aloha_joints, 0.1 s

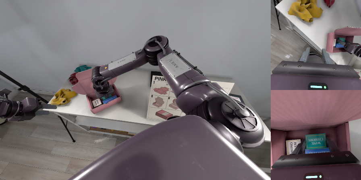R joints 93 19 -114 89 -60 -18 -19, 566 -62 36, 38 -2 -93, -3 -100 0, 70. L joints 87 63 -83 100 -70 9 -51, 537 231 165, 22 -38 -90, -5 -93 38, 41. Torso joints 690. Base. Head -33 53. Camera 120 -39 613, 51 -33 -80, -54 -84 0
[1.511, 1.101, -1.447, 1.754, -1.221, 0.152, -0.895, 0.37, 1.621, 0.328, -1.990, 1.546, -1.044, -0.316, -0.334, 0.64, 0.690, 0.000, 0.000, 0.000, -0.571, 0.918]

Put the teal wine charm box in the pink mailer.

[1.514, 1.103, -1.446, 1.757, -1.225, 0.153, -0.894, 0.37, 1.715, 0.352, -1.960, 1.622, -1.119, -0.260, -0.281, 0.72, 0.688, 0.000, 0.000, 0.000, -0.569, 0.918]
